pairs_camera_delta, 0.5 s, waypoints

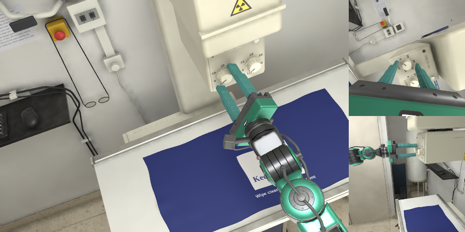R 132 -92 1007, -32 -71 63, 31 -70 -64, 60. Camera 2234, -18 -60 -78

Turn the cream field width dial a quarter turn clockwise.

position x=-2 y=-4 z=+3 rotation rx=+0.1 ry=-0.1 rz=-0.1 grip=-40
